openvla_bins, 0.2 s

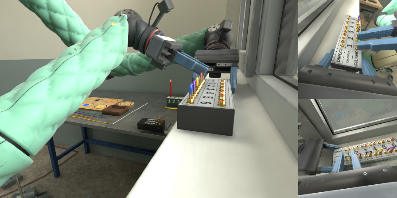R 120 -68 395, 83 52 -21, -38 26 -89, 22. L 156 -30 425, -29 76 -58, -92 -7 38, 75. Camera 367, -4 -96 -27

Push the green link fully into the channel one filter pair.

128 120 126 123 131 118 51 128 128 128 128 128 128 150
